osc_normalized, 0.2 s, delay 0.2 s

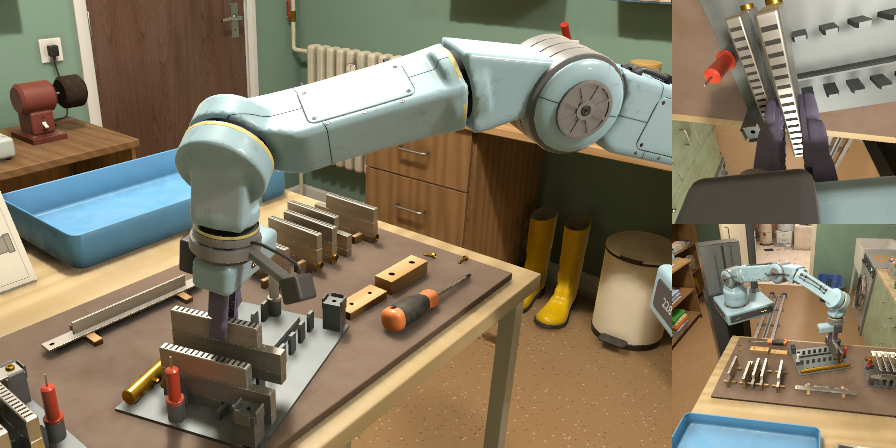R 762 205 105, 11 -4 -99, -32 -95 0, 11. Base. Camera 616 791 476, 4 -92 -40, -100 -5 1

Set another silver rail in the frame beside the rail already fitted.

[0.000, 0.001, -0.045, 0.000, 0.000, 0.000, 1.00, 0.000, 0.000, 0.000]
